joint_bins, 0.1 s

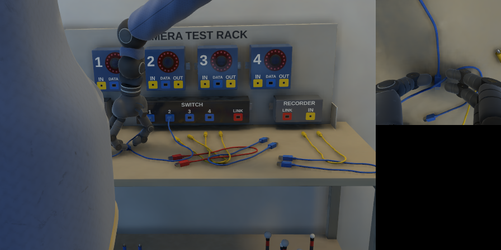R joints 96 32 -123 96 -52 -1 31, 817 -169 816, 11 10 -99, -52 86 3, 26, tips 0 -25 159, 15 24 160, -15 24 160. Torso joints 750. Camera -501 -284 1294, 95 -5 -30, -6 -100 -3

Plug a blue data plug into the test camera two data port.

128 128 128 128 128 128 128 44 128 128 128 128 128 128 128 128 128 128
